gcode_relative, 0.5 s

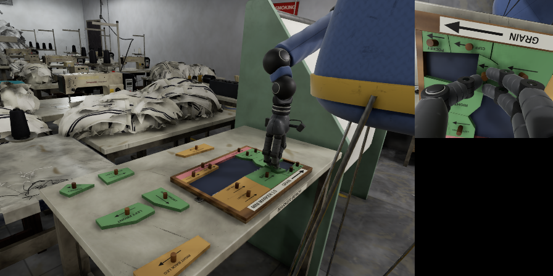R 392 -314 52, -2 0 -100, -5 100 0, 1, tips 0 -14 176, 15 13 179, -15 7 177. Base. Camera 47 505 427, 59 -73 -33, -76 -64 5

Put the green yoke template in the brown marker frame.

G91 G1 X-0.4 Y2.0 Z-9.6 A0.0 B0.0 C0.0 S0.0
